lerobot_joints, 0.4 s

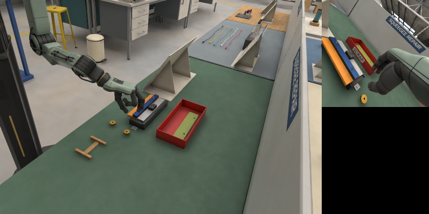R joints 66 -5 103 36 -54 -52, 390 -404 116, 24 -24 -94, 86 -39 32, 39, tips 19 27 148, 31 85 150, 8 85 150, -13 48 80. Torso joints 825. Base. Camera 118 -1179 712, 38 72 -57, 91 -41 10
{"j1.pos": 66.0, "j2.pos": -4.5, "j3.pos": 103.3, "j4.pos": 35.6, "j5.pos": -54.2, "j6.pos": -52.0, "grip.pos": 34, "thumb_x.pos": 19.3, "thumb_y.pos": 27.3, "thumb_z.pos": 148.5, "index_x.pos": 30.9, "index_y.pos": 85.0, "index_z.pos": 150.0, "middle_x.pos": 8.3, "middle_y.pos": 85.2, "middle_z.pos": 150.0, "ring_x.pos": -13.4, "ring_y.pos": 48.3, "ring_z.pos": 79.8, "t1.pos": 825.4, "forward.pos": 0.0, "left.pos": 0.0, "turn_left.pos": 0.0}

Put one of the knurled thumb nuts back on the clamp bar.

{"j1.pos": 70.3, "j2.pos": 8.7, "j3.pos": 87.4, "j4.pos": 33.2, "j5.pos": -74.8, "j6.pos": -62.0, "grip.pos": 34, "thumb_x.pos": 19.5, "thumb_y.pos": 26.6, "thumb_z.pos": 148.5, "index_x.pos": 30.9, "index_y.pos": 85.0, "index_z.pos": 150.0, "middle_x.pos": 8.3, "middle_y.pos": 85.2, "middle_z.pos": 150.0, "ring_x.pos": -13.4, "ring_y.pos": 48.4, "ring_z.pos": 79.2, "t1.pos": 825.4, "forward.pos": 0.1, "left.pos": 0.1, "turn_left.pos": 0.0}
